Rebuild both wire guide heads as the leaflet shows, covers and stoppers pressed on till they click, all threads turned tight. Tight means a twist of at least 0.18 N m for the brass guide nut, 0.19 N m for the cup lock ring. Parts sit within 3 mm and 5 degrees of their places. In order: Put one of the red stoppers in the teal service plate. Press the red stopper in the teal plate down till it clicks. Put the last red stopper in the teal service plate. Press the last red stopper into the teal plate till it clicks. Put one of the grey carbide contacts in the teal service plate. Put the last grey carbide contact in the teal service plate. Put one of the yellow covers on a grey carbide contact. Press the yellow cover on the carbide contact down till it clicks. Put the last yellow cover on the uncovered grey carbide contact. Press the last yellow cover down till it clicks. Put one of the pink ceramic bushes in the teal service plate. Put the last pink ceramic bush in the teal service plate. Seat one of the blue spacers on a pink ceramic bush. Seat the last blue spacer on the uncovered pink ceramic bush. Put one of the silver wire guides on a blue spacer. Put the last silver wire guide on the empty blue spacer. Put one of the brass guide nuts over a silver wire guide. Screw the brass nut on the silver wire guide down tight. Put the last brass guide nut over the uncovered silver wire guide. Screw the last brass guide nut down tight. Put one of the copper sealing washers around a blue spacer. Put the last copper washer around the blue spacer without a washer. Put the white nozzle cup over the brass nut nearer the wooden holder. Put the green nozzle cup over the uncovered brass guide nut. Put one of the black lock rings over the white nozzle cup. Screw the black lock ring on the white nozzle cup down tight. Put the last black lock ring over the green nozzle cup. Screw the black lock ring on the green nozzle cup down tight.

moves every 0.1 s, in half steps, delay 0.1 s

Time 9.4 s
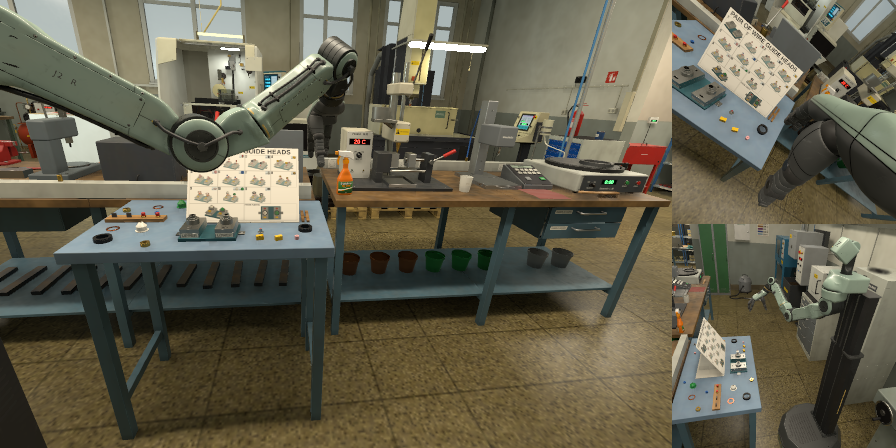C521 R490530470500600500479500598115t519487648i527625649m505626650r484626645e437515404

hold
Rm500498500
Ri497500500m500477498r500488501
Ri495500500m501448482r500451492
Ri493500499m502436455r502430465
Rm502454450r503441438
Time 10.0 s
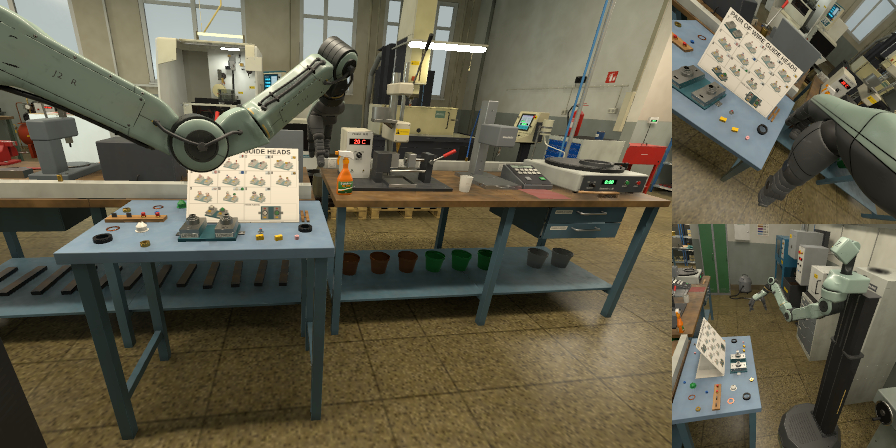C521 R490530470500600500479500598106t519487648i525625649m505599646r484607646e437515404

Rm502480465r504473445
Rm501496486
Rm500498492r500500491
Ri500501500m500500494
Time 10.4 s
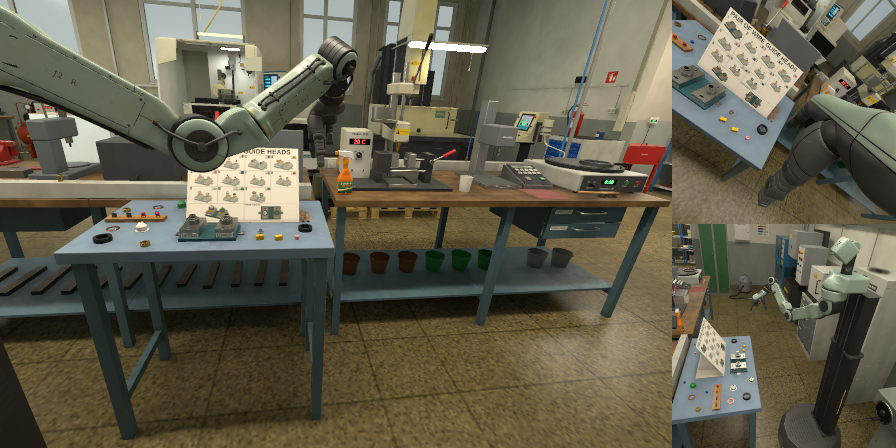C521 R490529470500600500479500598081t520487647i520621650m508553595r487549581e437515404

R494502502t500503501i500497500
R484504505t500507501i500494500
R467510512500498500500t500510501i500491500
R447518519500496500500t500511500i500490500
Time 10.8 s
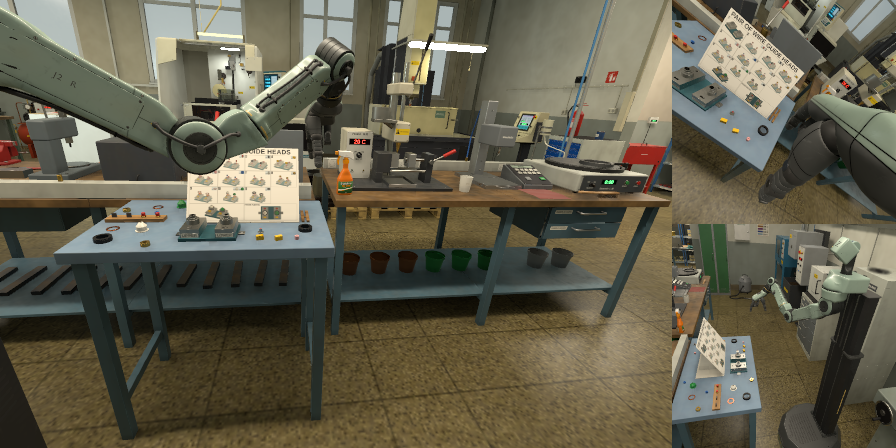C521 R488530471500600500479500598073t520492649i520615650m508553590r487549580e436516404

R427524526500494500500t500510500i500490500
R414528532500492500500t500510500i500490500
R408530533500492500500t500511500i500490500
R406530533500494502500t500511500i500489500
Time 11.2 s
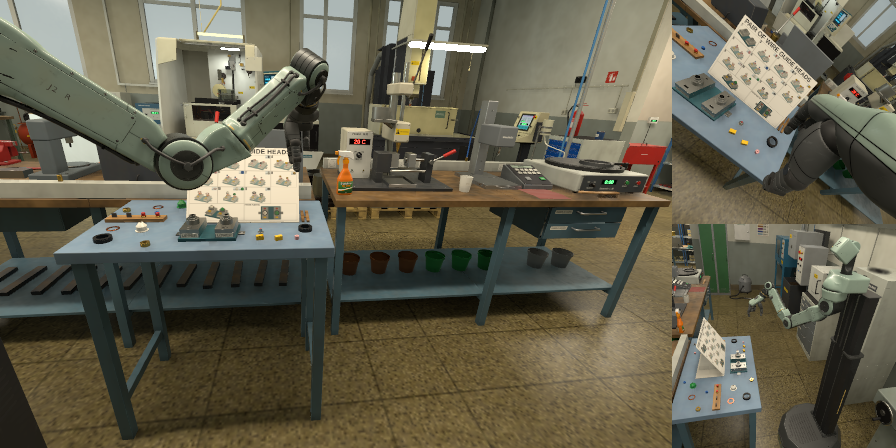C521 R471536477501600500474500597053t520505649i520603650m508553590r487549580e427524406

R408530533500494502500t500511500i500489500
R408532535500492502500t500510500i500489500
R406532535500492502500t500510500i500489500
R406532535500494500500t500510500i500489500
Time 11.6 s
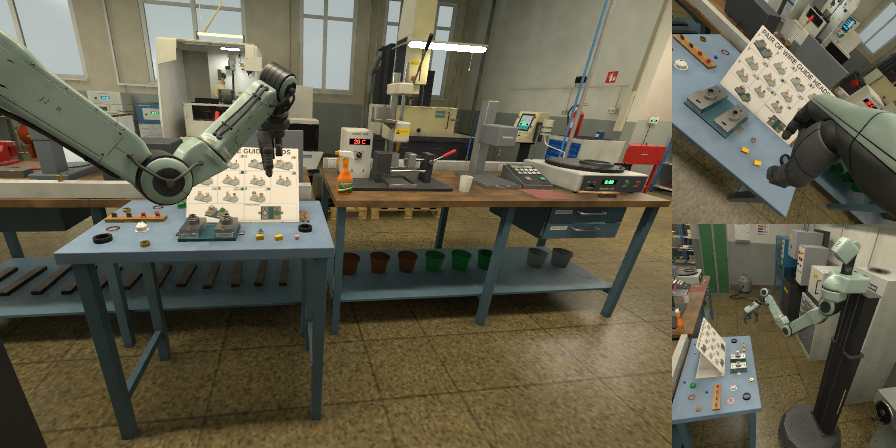C521 R450543484500600500469500595033t520519649i520589650m508553590r487549580e415533409

R406530533500494500500t500510500i500493500
R406530533500492502500t500510500i500495500
R406530533500492502500t500499500
R408532535500494500500t501508498i502487497m500500498r500500498
